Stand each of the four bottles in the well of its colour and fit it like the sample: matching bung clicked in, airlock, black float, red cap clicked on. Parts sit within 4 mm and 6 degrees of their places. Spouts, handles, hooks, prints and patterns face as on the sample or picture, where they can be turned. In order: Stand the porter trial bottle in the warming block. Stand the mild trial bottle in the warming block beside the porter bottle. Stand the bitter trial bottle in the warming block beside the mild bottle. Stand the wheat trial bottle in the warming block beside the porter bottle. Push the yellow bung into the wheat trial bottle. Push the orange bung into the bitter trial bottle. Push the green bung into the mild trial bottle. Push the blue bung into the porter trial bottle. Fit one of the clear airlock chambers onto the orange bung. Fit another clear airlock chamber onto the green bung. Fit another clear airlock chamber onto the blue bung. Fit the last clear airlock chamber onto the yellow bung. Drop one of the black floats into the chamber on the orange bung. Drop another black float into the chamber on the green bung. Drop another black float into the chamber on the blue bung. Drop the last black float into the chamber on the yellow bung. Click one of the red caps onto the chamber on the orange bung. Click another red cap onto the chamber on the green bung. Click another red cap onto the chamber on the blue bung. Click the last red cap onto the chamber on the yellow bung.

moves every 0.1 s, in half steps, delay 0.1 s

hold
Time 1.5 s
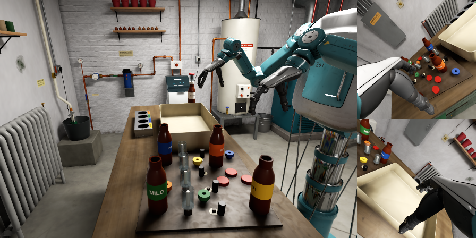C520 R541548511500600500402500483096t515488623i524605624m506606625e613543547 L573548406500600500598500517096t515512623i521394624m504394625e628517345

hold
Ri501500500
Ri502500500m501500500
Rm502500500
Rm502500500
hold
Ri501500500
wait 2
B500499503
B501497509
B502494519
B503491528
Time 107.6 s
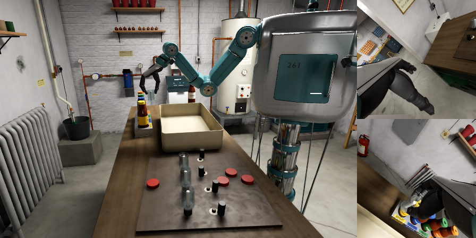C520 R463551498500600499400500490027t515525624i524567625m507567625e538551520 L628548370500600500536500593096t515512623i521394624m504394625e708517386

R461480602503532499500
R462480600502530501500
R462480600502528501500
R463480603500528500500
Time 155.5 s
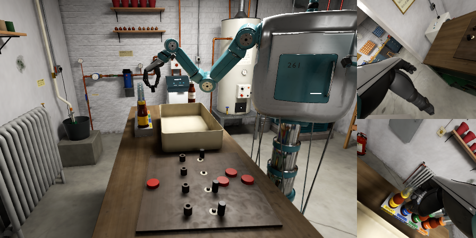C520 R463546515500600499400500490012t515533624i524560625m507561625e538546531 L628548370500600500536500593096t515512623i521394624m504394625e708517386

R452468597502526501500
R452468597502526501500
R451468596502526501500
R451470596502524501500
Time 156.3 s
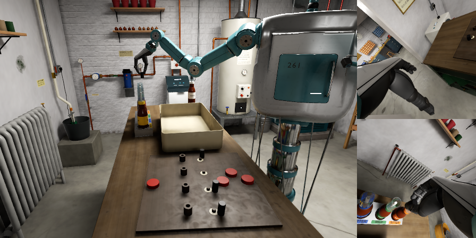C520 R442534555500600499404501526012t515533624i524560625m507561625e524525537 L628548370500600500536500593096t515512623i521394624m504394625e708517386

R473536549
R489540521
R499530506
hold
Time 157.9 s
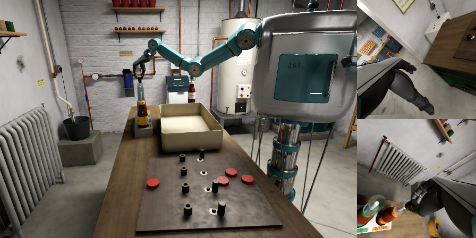C520 R437544566496600507406493534012t516533624i523560625m506561625e525527538 L628548370500600500536500593096t515512623i521394624m504394625e708517386

R500512500
R500510500t500511497i500495499m500496499
R500510500
R500508500
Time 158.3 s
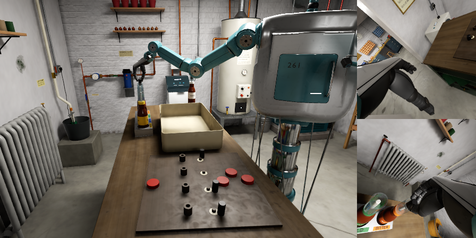C520 R437547566496600507406494534012t516533624i524560626m506561625e526528537 L628548370500600500536500593096t515512623i521394624m504394625e708517386

hold
R500502500
hold
hold
R500502500t501508498i499497499
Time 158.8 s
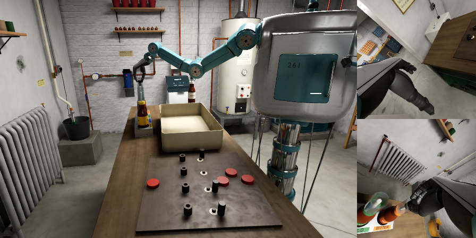C520 R437548566496600507406494534012t515534624i524560626m506562625e526529537 L628548370500600500536500593096t515512623i521394624m504394625e708517386

Rt500503499i500499499m500498499
R500502500t500499500i500501500m500501500
Rt500499500i500501500m500502500
R500498500t500498500i500502500m500502500
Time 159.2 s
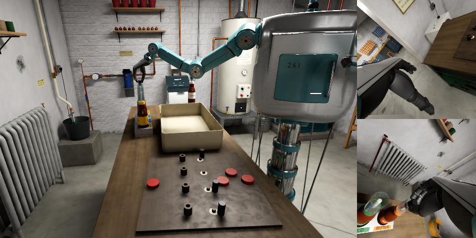C520 R437549566496600507406494534015t515532624i525561626m506563625e526529537 L628548370500600500536500593096t515512623i521394624m504394625e708517386

R500492500t500498500i500503500m500502500
R503474495t500495500i500507500m500505500
R508458486500496500500t500494500i500508500m500506500
R519452460500492500500i499505500m500504500
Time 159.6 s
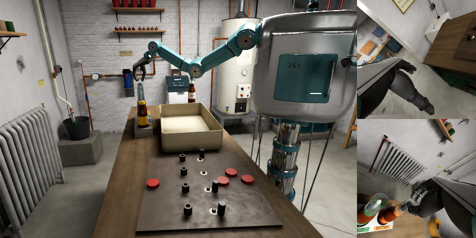C520 R437545565496600507406494533023t514528624i525566626m506567625e526528537 L628548371500600500536500593096t515512623i521394624m504394625e708517386

R532458436500488500500
R544478414498484499500
R548498403499482497500t501499500
R549514399499480497500e533544488
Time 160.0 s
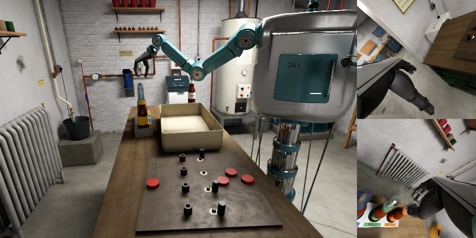C520 R445538551495600507403493524029t514525624i524569626m506569625e528532536 L628548370500600500536500593096t515512623i521394624m504394625e708517386

R549522399499480497500e533542488
R549528401497480496500
R549530401497478496500
R549530401496478498500
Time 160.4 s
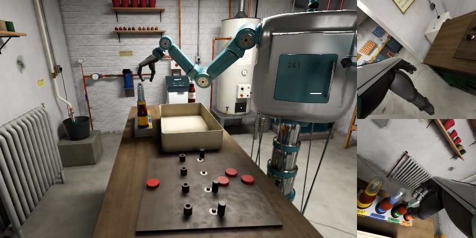C520 R455543531495600506401495510030t515525624i524569626m506569625e535541533 L628548371500600500536500593096t515512623i521394624m504394625e708517386

R549528399496478498500
R548528399497476496500
R549528401499476497500
R549528401499476497500
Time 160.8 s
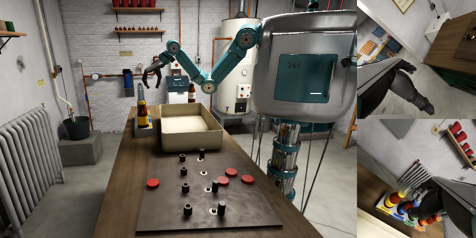C520 R466549510496600505400496494030t515525624i524569626m506569625e541549529 L628548370500600500536500593096t515512623i521394624m504394625e708517386

R549528401499476497500
R548528403497476496500
R548528403496476498500
R548528403498476499500
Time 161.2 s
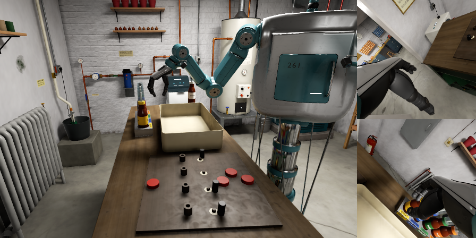C520 R476554490496600504403497477030t515525624i524569626m506569625e546553524 L628548370500600500536500593096t515512623i521394624m504394625e708517386

R548526403499476497500
R548526403499476497500
R548526403499474497500
R548528403496476498500
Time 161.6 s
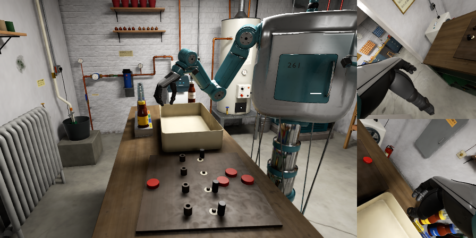C520 R486560469497600503408498460030t515525624i524569626m506569625e549557519 L628548370500600500536500593096t515512623i521394624m504394625e708517386

R548526403496476498500
R548526403498476499500
R548528403499476497500
R548528403499476497500
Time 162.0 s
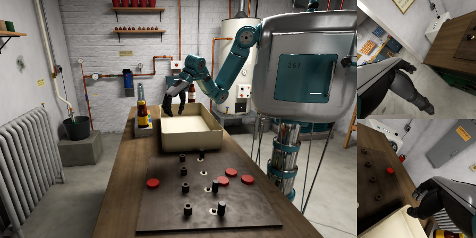C520 R497566449497600502417499445030t515525624i524569626m506569625e550559512 L628548370500600500536500593096t515512623i521394624m504394625e708517386

R549526404499478497500
R549526404498478499500
R548526403498478499500
R548528403498478499500
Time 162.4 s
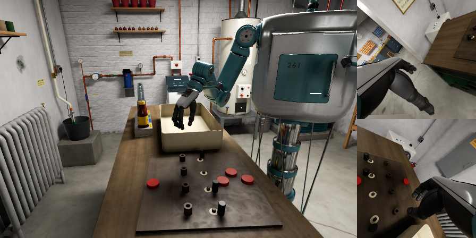C520 R507572428498600502427500432030t515524624i524569626m506569625e550560502 L628548370500600500536500593096t515512623i521394624m504394625e708517386

R548528403498478499500
R548528403497480496500
R548526403497480496500
R548530403498482499500
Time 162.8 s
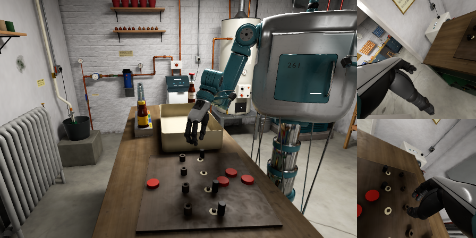C520 R517577408500600501438500422030t515524624i524569626m506569625e552561490 L628548370500600500536500593096t515512623i521394624m504394625e708517386

R547534407498482499500
R544542414498484499500e500488454
R537548427498486499500e488486467
R523550453e494492481
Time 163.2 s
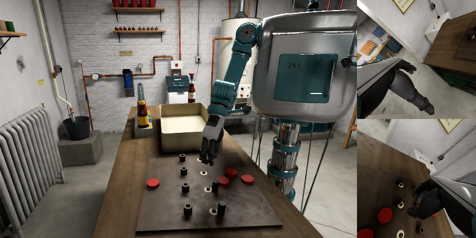C520 R527585389500600501448501414030t515524624i524569626m506569625e553559478 L628548370500600500536500593096t515512623i521394624m504394625e708517386

R509544480
R502528496
R499512502
hold
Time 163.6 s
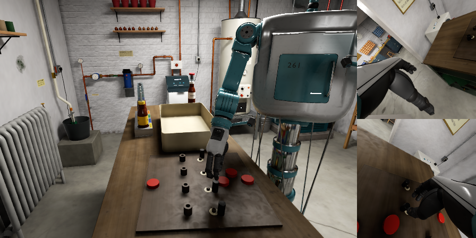C520 R529593384500600500450500413030t515524624i524569626m506569625e553558476 L628548371500600500536500593096t515512623i521394624m504394625e708517386

hold
R500500500
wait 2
R500518500t500502500i500498500m500499500
R500538500t500506499i500496499m500497499
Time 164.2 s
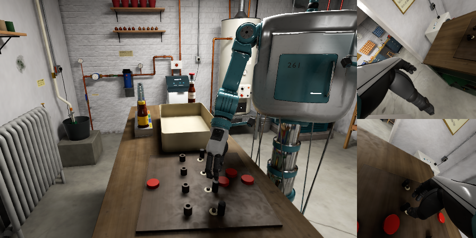C520 R529593384500600500450500413030t515525624i524569626m506569625e553558476 L628548370500600500536500593096t515512623i521394624m504394625e708517386

R502544501t500501500i500498500m500499500
R500536500t500504499i500497499m500497499
R500522500t500499500i501500500m500499500
Rt500502500i500499500
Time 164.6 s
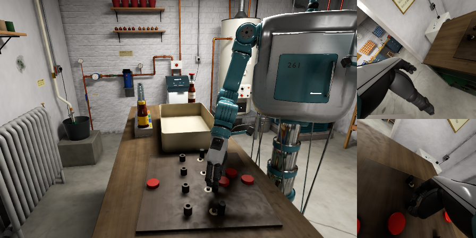C520 R529601385500600500450500413023t515528624i524566625m506567625e555559477 L628548370500600500536500593096t515512623i521394624m504394625e708517386

Rt500505499i499497499m500498499
Rt500500501i500499500m500499500
Rt500502501i500496501m500496501
Rt500502501i500498501
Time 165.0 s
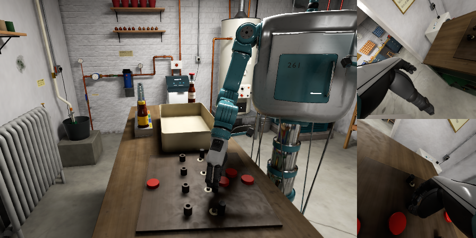C520 R529602385500600500450500413020t515530624i524564625m506565625e555559477 L628548370500600500536500593096t515512623i521394624m504394625e708517386

Rt500505500i500495500m500496500
Rt500505500i500494500m500494500
Rt499500500i500496500m500499500
Rt500505498i500498499m500498499
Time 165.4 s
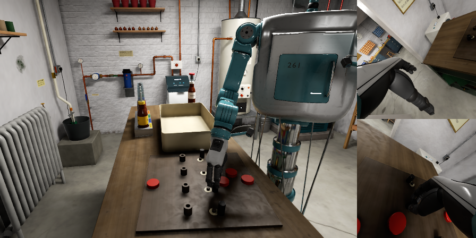C520 R529602385500600500450500413014t515532625i524560626m506561626e555559477 L628548370500600500536500593096t515512623i521394624m504394625e708517386

Rt501510497i499498498m500497498
R500498500t502513496i499497498m500496498
R499486502m500495498
R497470505i499495499
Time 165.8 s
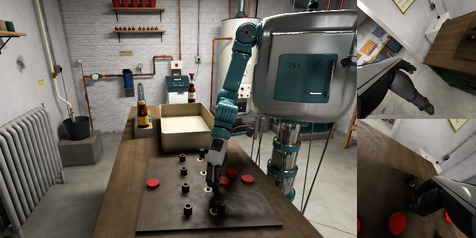C520 R529601385500600500450500413012t516534624i524560625m506562626e555559477 L628548370500600500536500593096t515512623i521394624m504394625e708517386

R485460528500502500500m500494497
R472458553500504500500t500510497i499494498
R460458574500506500500
R454456586500508500500
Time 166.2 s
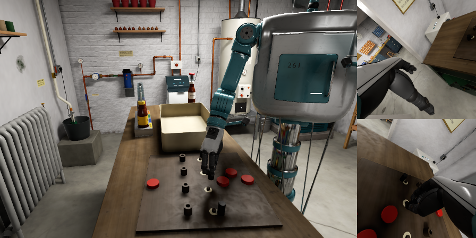C520 R525593392500600500448500414012t516534624i524560625m506561625e552559481 L628548370500600500536500593096t515512623i521394624m504394625e708517386

R451458592501510498500
R450462593503510499500
R450462593502510501500
R450462593500512500500
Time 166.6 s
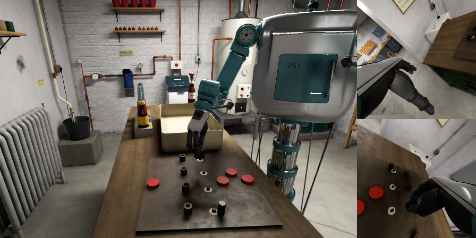C520 R515584411500600500442500418012t515534624i524560625m506561625e547559496 L628548370500600500536500593096t515512623i521394624m504394625e708517386

R451462592500512500500
R451464592502512501500
R450464593503512499500
R450462593501512498500
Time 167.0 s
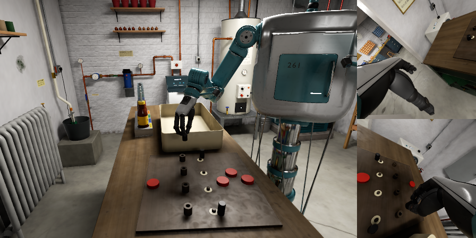C520 R504577431500600500436500423012t515534624i524560625m506561625e544556511 L628548370500600500536500593096t515512623i521394624m504394625e708517386

R451462592500514500500
R451462592502514501500
R451462592502514501500
R450464593502514501500
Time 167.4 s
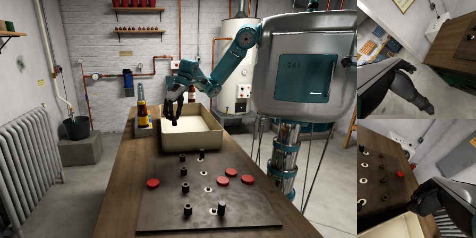C520 R493568450500600500429500430012t515534624i524560625m506561625e542552523 L628548370500600500536500593096t515512623i521394624m504394625e708517386

R450464593500514500500
R451462592500512500500
R451462592503512499500
R450462593503514499500
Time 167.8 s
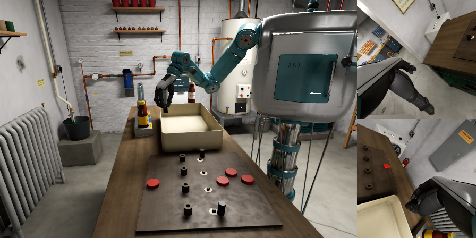C520 R483560470500600499422500437012t515534624i524560625m506561625e543548531 L628548371500600500536500593096t515512623i521394624m504394625e708517386

R450462593500514500500
R451462592500514500500
R451464592502514501500
R451464592502512501500
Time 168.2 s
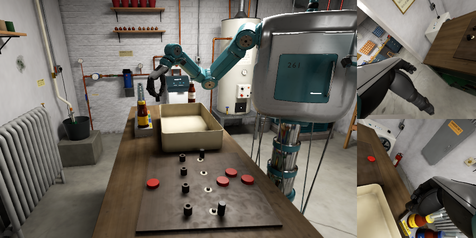C520 R472552489501600499417500445012t515534624i524560625m506561625e541544536 L628548371500600500536500593096t515512623i521394624m504394625e708517386

R450462593502512501500t502510497i499496499
R450462593502512501500
R451462592500512500500
R451462592500512500500
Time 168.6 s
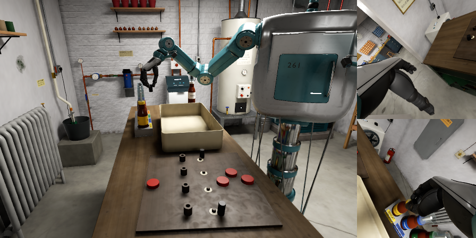C520 R461544508500600500412500452012t516534624i524560625m506561625e537538540 L628548370500600500536500593096t515512623i521394624m504394625e708517386

R451462592502512501500
R450464593502512501500
R449468595502510501500
R450476593502510501500
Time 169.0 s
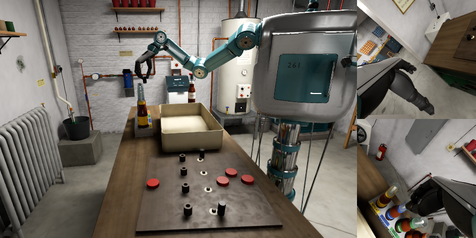C520 R451536528501600499408500460012t516534624i524560625m506561625e531529543 L628548370500600500536500593096t515512623i521394624m504394625e708517386

R453496588502510501500
R457516579502508501500
R473534551
R489540521
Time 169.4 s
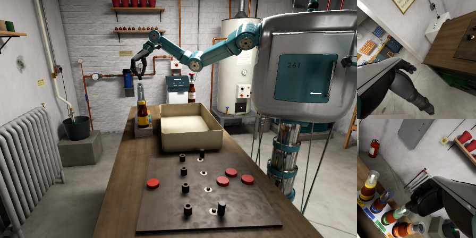C520 R441537545501600499406500465012t516534624i524560625m506561625e525520544 L628548370500600500536500593096t515512623i521394624m504394625e708517386

R498530504504502502500
hold
Rt500510497i499495498m500495498
R500500500500500500500
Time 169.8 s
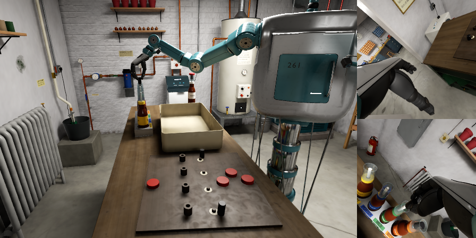C520 R441541546500600500406500466012t516534624i524560625m506561625e526522543 L628548370500600500536500593096t515512623i521394624m504394625e708517386

hold
hold
hold
R502512501495500504500
